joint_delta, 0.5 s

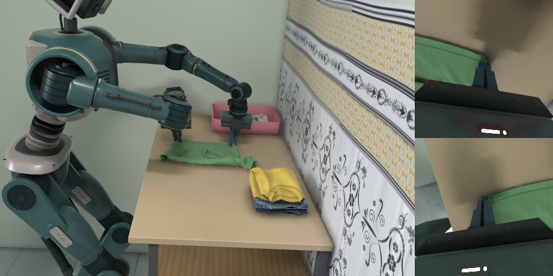R joints 74 -7 -97 85 -113 62 10, 360 206 21, 9 38 -92, 100 -7 6, 4. L joints 85 23 -104 62 91 -80 -54, 569 189 19, -5 9 -99, 100 -4 -6, 4. Torso joints 340. Base. Camera 340 -1358 646, 8 93 -37, 100 -6 6

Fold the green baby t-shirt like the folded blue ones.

R537558541588526517504503 L552507514572479469561502
